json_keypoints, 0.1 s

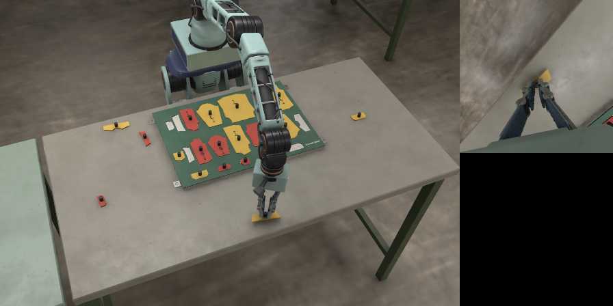R 734 -63 32, 9 -6 -99, -54 -84 0, 11. Base. Camera 1440 -466 1222, -61 24 -76, 35 94 2
{"arm": {"points": [722.3, -55.6, 151.4, 741.8, -49.7, 32.2, 725.2, -75.4, 32.1]}, "base": [0.0, 0.0, 0.000]}

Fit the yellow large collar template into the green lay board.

{"arm": {"points": [694.0, -67.0, 178.6, 709.9, -63.4, 59.3, 701.1, -81.3, 59.3]}}
